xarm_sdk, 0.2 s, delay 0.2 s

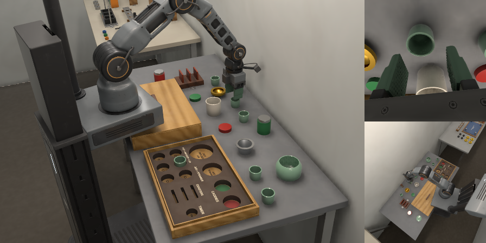R 545 -34 873, -1 0 -100, -10 -100 0, 55. Base. Camera -351 -1250 1725, 39 74 -55, 86 -51 -7
arm.set_servo_cartesian([545.3, -33.6, 872.6, 179.9, 0.8, -5.7])
arm.set_gripper_position(501)
base.move(0.0, 0.0, 0.0)

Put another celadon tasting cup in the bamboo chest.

arm.set_servo_cartesian([546.6, -32.8, 868.5, 179.9, 0.1, -5.3])
base.move(0.1, 0.0, 0.0)
